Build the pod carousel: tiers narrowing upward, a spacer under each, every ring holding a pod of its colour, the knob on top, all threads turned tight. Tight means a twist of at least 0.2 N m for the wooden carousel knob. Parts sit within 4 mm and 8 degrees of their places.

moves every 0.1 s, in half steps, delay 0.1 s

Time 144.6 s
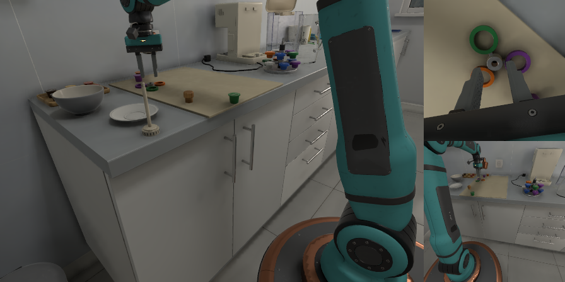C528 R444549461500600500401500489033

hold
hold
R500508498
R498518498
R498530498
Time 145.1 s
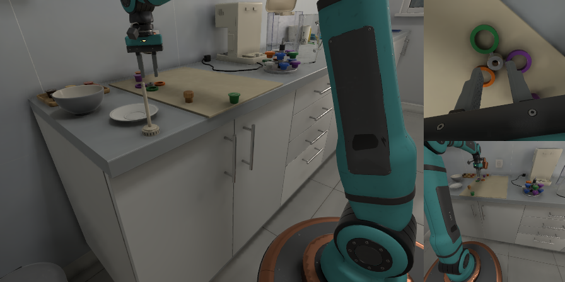C528 R444550461500600500401500489033

R500538498
R500532498
R502524500
hold
hold
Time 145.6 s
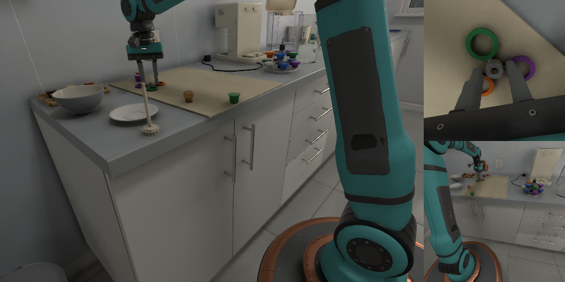C528 R444556461500600500401500489033

hold
R500498498500500500488
hold
hold
hold
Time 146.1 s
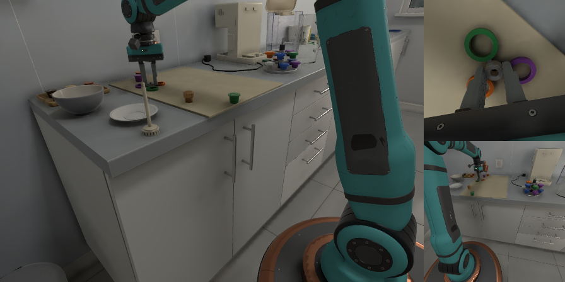C528 R444556461500600500401500489023

hold
hold
hold
R504488500
R512474503
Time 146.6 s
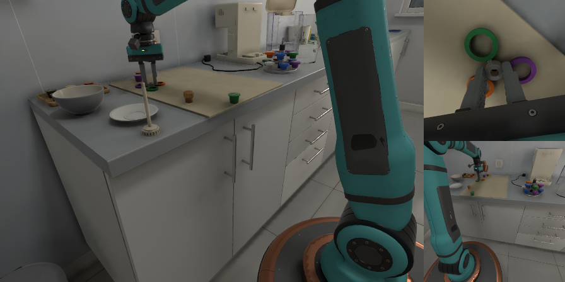C528 R444556461500600500401500489023

R537456514
R568444526
R598440539
R621440550
R634444558
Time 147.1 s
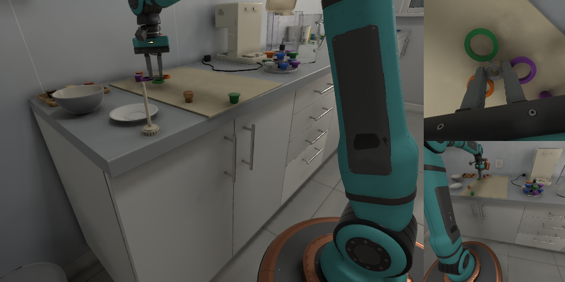C528 R454549465500600500401500489023

R642448561
R644450561
R646452561
R646454559
R646454559
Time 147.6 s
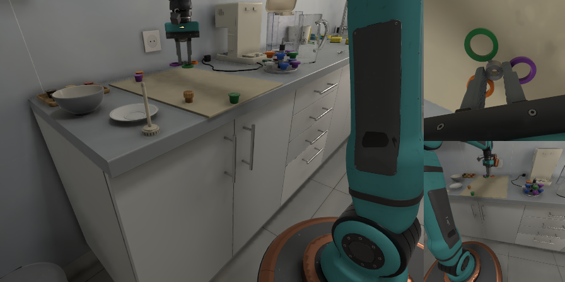C528 R480539476500600500401500489023

R644456561
R644456561
R646456561
R646456561
R646456559
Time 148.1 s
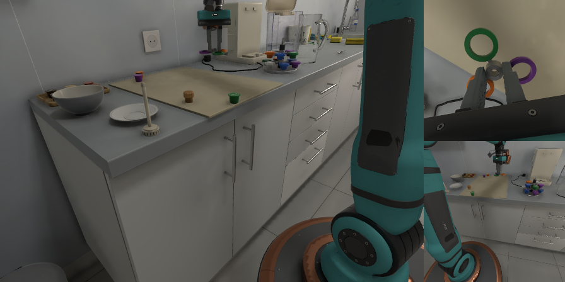C528 R507532488500600500401500489023

R646458559
R646458559
R646460559
R646460561
R646462561
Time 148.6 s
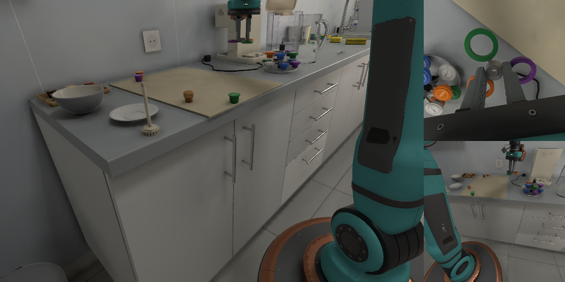C528 R534524500500600500401500489023

R646466561
R646472561
R638482558
R627490553
R598500541
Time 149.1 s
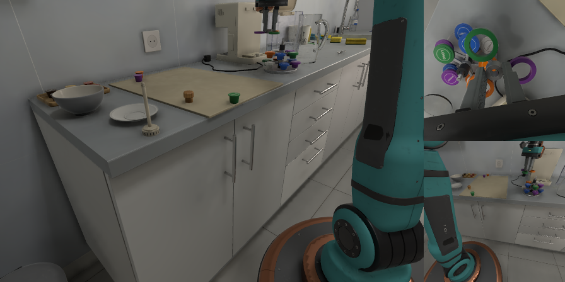C528 R561519512500600500401500489023

R569506528
R539506514
R520502504
hold
R502498498
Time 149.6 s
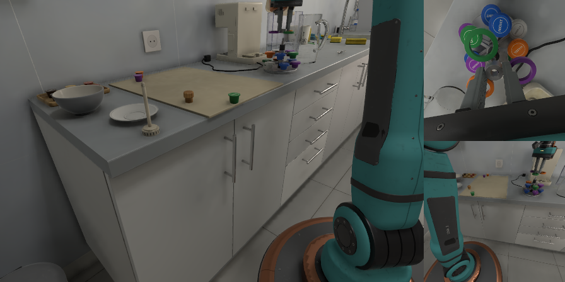C528 R572521516500600500401500489023

hold
hold
hold
hold
R498496496
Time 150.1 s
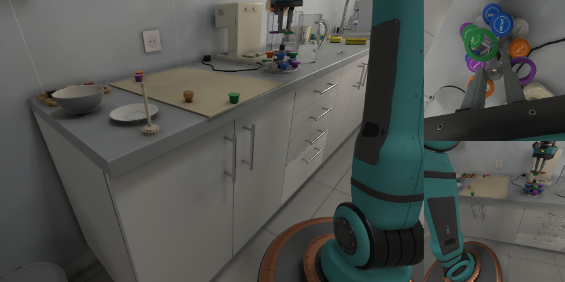C528 R572521517500600500401500489023

hold
hold
R498504496
R499512494
R501522494
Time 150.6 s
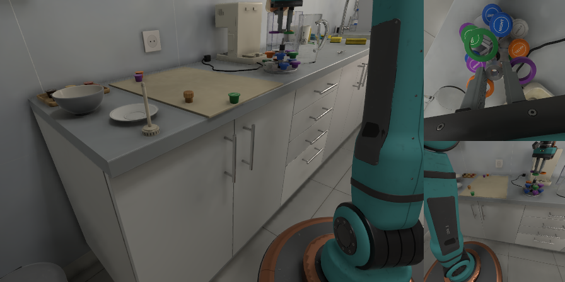C528 R572521516500600500401500489023

R501526494
R500528496
R500528498
R500528498
R500528498
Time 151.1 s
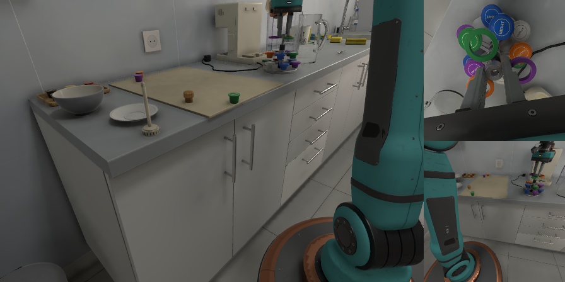C528 R572526516500600500401500489023

R500526498
R500520498502500500512
R498514496
hold
R500500496
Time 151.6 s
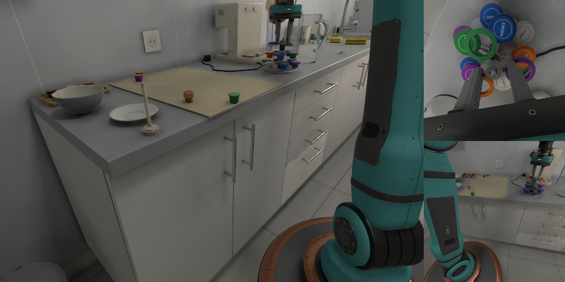C528 R572531516500600500401500489035

hold
hold
R500486498
R499474494
R490458479
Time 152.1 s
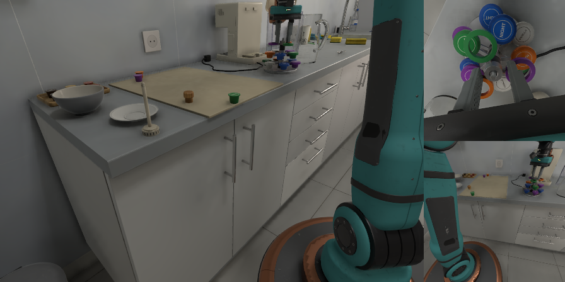C528 R572531516500600500401500489035

R477452455
R458460423
R443474397500500500509
R434492378
R428504369
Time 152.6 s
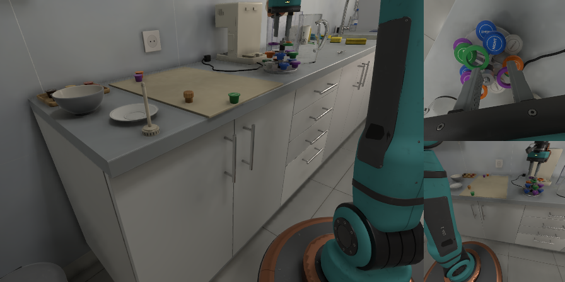C528 R566525505500600501401500489044

R427514365
R425520365
R425524365
R425526365
R425528367
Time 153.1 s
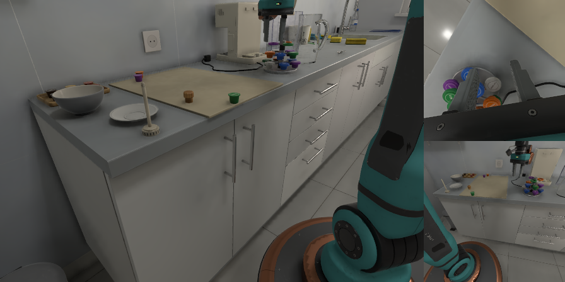C528 R552528481501600501401501489044

R425528365
R425528367
R425528367
R425530367
R425530367
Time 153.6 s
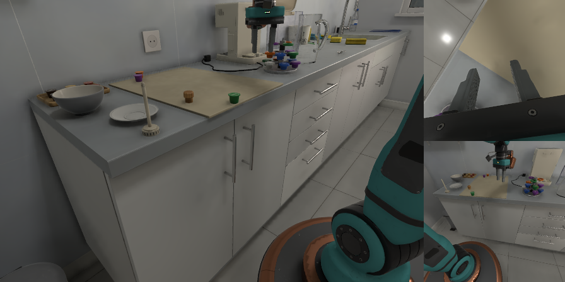C528 R538534456501600501401501489044

R425532367
R425532367
R425532367
R426534369
R431534377
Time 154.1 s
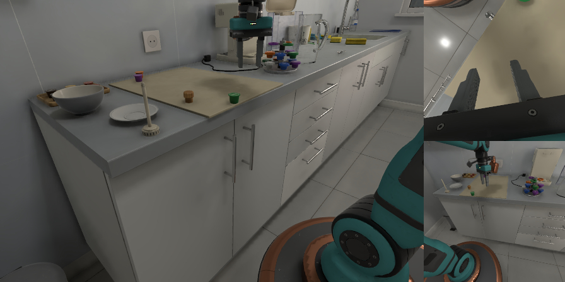C528 R523540431501600501401501489044

R440534390498500502500
R453530416
R468526442
R482516468
hold
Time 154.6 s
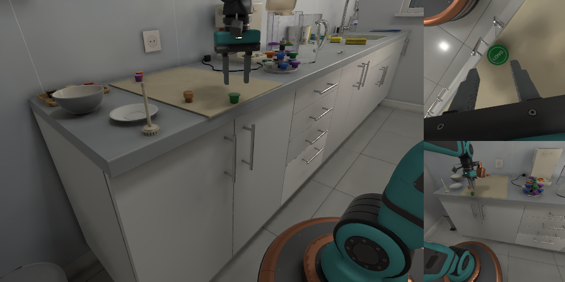C528 R513546414501600500401501489044

hold
hold
hold
hold
hold
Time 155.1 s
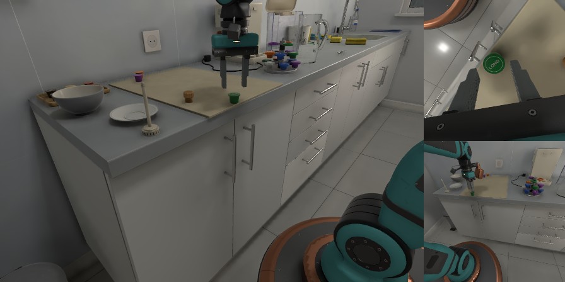C528 R513547413500600500401500489044

hold
R502498500
hold
hold
R502506500
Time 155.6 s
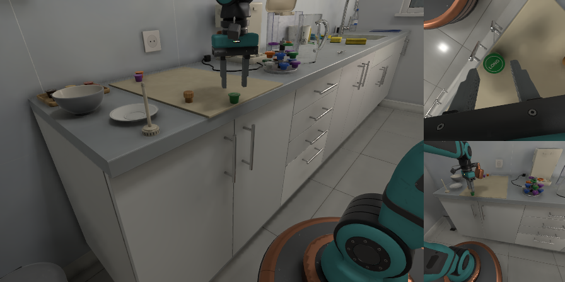C528 R513547413500600500401500489044

R504514500
R504528500
R502534498
R500530498
R500522498
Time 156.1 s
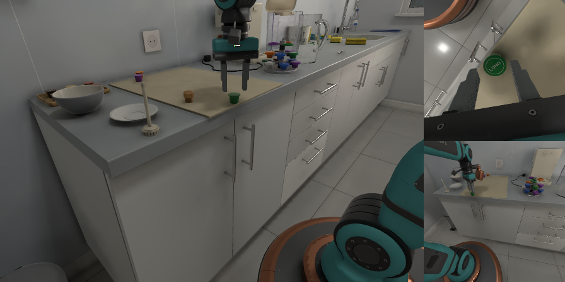C528 R513551413500600500401500489044

hold
hold
hold
R502498498500500500487
hold
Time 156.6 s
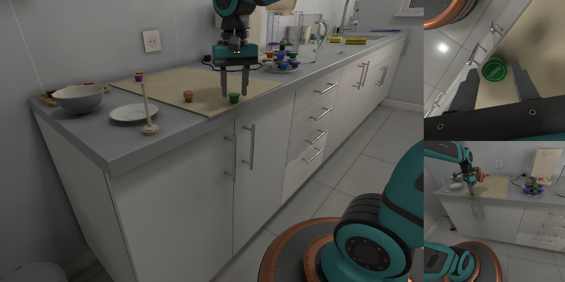C528 R513553413500600500401500489044

R502500498
hold
hold
hold
R502488502
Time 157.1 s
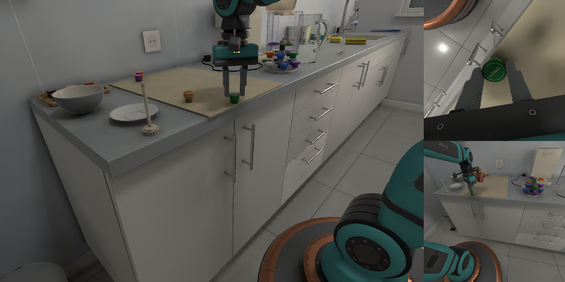C528 R513553413500600500401500489032

R507476509
R521458531
R538448555
R559444583
R570446605
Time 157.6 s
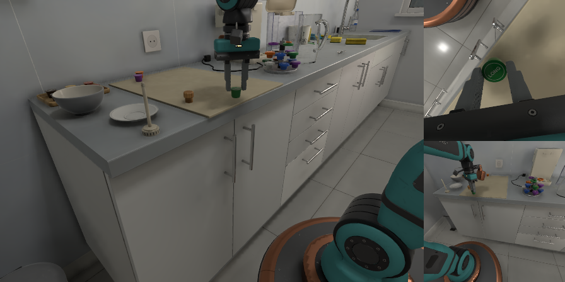C528 R516548418500600500401500489032

R581450618
R584452624
R588454627
R588456627
R588458629
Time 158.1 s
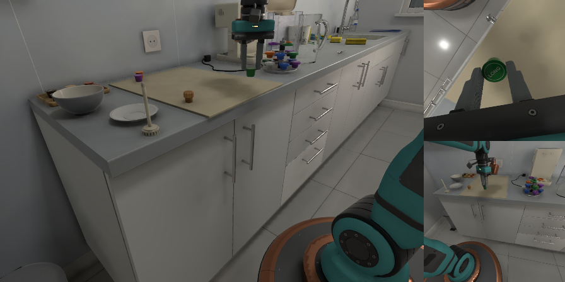C528 R530539440500600499401500489032

R588460629
R588462629
R588462629
R588462629
R588462629
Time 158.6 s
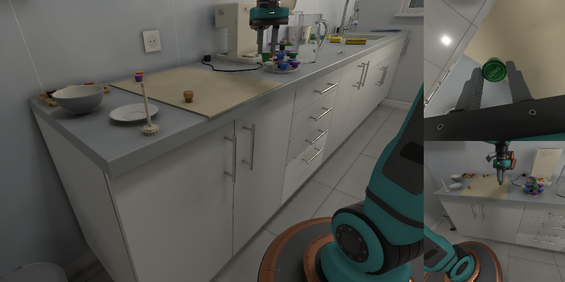C528 R546532464500600499401500489032

R588464629
R588464629
R588468629
R588470627
R583476620
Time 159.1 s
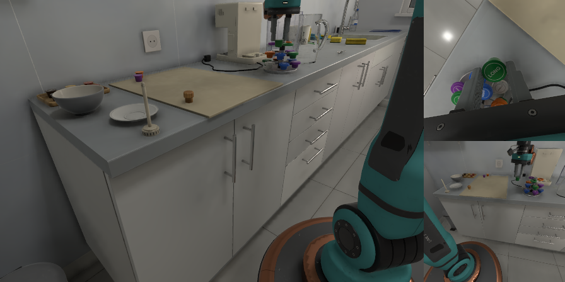C528 R563525489500600499401500489032

R574482609
R559492585
R542500557
R525504531
hold
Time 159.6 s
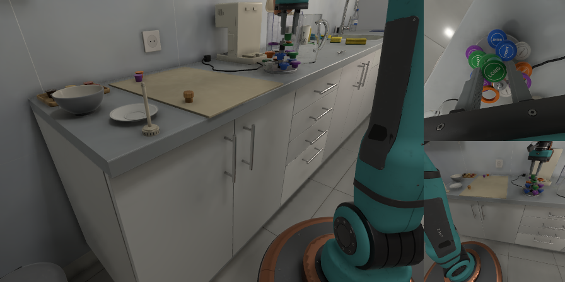C528 R575523507500600499401500489032

hold
hold
hold
hold
hold
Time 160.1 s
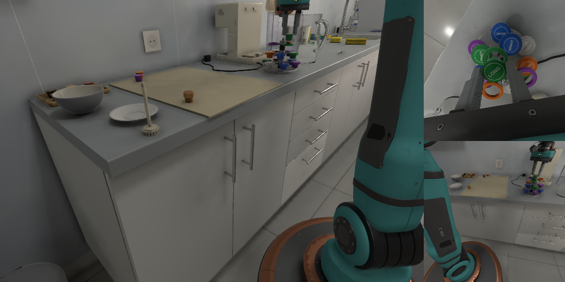C528 R576524508500600500401500489032

R498496496
hold
hold
R499506494
R497516494
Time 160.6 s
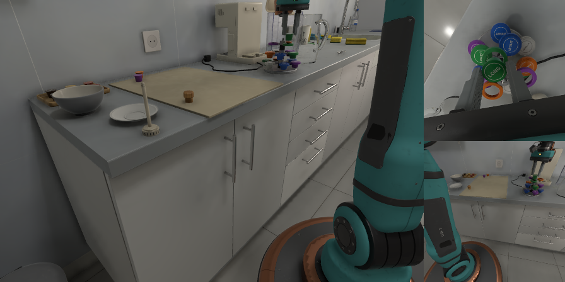C528 R575524508500600500401500489032

R497530494
R498538496
R500536498
R500528498500500500512
hold
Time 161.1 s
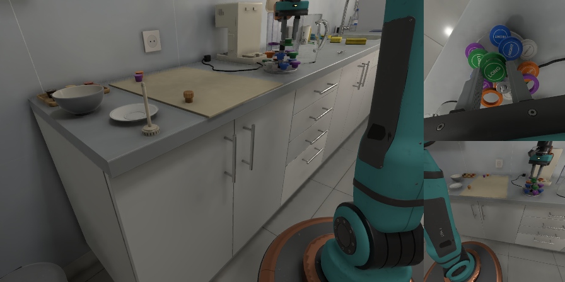C528 R575530507500600500401500489037

R500506498
hold
hold
R500498496
hold
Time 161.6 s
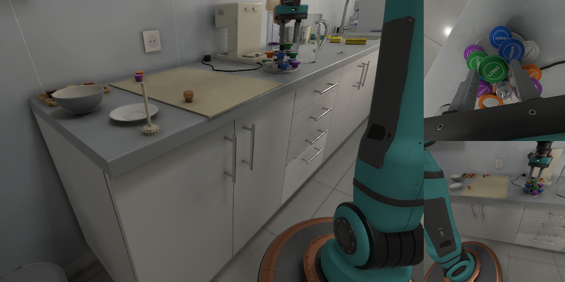C528 R575531507500600500401500489044

hold
R498486498
R490474497
R461464491502502500500
R427462486502504500500
